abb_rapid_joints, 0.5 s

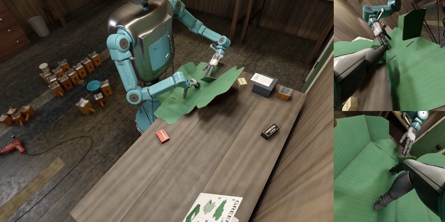R joints 25 17 -40 110 44 -78 -30, 379 -19 817, 1 0 -100, 22 98 1, 96, tips 15 -13 123, 21 106 124, 4 106 125. L joints 17 41 -18 99 88 -74 -69, 401 212 819, 2 -22 -98, -11 97 -22, 28, tips 55 -104 74, 28 -144 97, 4 -150 106. Torso joints 311. Base. Camera 876 -799 1804, -43 45 -79, 79 60 -9
T_ROB_R: MoveAbsJ [24.6,17.0,-39.7,109.6,44.1,-78.1,-29.9], vmax, fine, tool0;
T_ROB_R: g_MoveTo 96.0;
T_ROB_R: Set_thumb [15.2,-12.6,122.9];
T_ROB_R: Set_index [21.2,106.0,124.1];
T_ROB_R: Set_middle [3.9,106.0,125.4];
T_ROB_L: MoveAbsJ [16.9,41.3,-18.0,99.1,87.7,-73.5,-68.6], vmax, fine, tool0;
T_ROB_L: g_MoveTo 28.1;
T_ROB_L: Set_thumb [55.4,-103.7,74.1];
T_ROB_L: Set_index [27.5,-143.6,96.7];
T_ROB_L: Set_middle [4.2,-149.9,106.5];
Set_torso [310.6];
Set_base [0.0,0.0,0.0];

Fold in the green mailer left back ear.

T_ROB_R: MoveAbsJ [25.0,16.7,-40.3,108.5,43.3,-79.2,-29.5], vmax, fine, tool0;
T_ROB_R: Set_thumb [15.5,-11.8,123.0];
T_ROB_R: Set_index [21.1,106.0,124.2];
T_ROB_R: Set_middle [3.8,101.0,127.3];
T_ROB_L: MoveAbsJ [6.9,46.7,-12.5,103.6,92.0,-71.5,-72.8], vmax, fine, tool0;
T_ROB_L: g_MoveTo 29.0;
T_ROB_L: Set_thumb [55.5,-103.6,74.2];
T_ROB_L: Set_index [26.5,-143.8,96.5];
T_ROB_L: Set_middle [4.6,-155.0,98.7];
